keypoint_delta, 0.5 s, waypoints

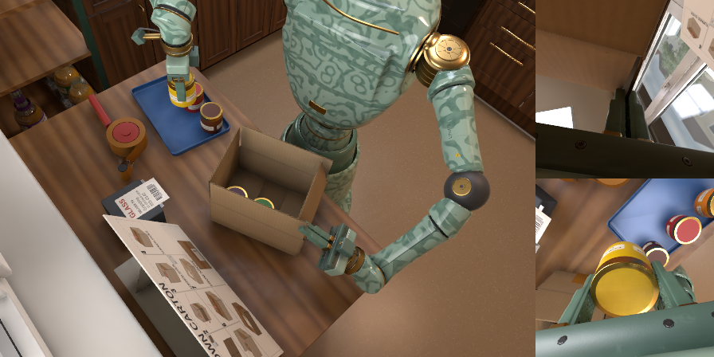R -139 791 727, 0 100 1, -8 -1 100, 65. L 167 871 394, -83 -43 35, -39 0 -92, 2. Base. Camera 1054, 8 86 51, 100 -9 0

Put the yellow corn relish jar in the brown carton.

R599480392546500528454502465 L500500500502499505499499497 B500500500
